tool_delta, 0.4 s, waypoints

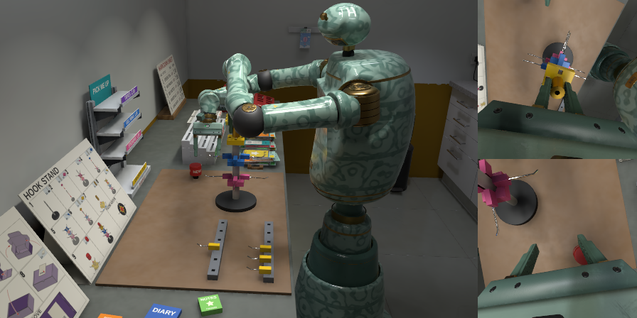R -121 616 1546, -2 90 -43, -100 0 5, 77. L -8 460 1378, -1 100 1, 100 1 3, 24. Base. Camera 1549, 0 38 92, 100 0 0

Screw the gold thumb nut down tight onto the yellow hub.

R500500500 L500499502501500500494 B500500500
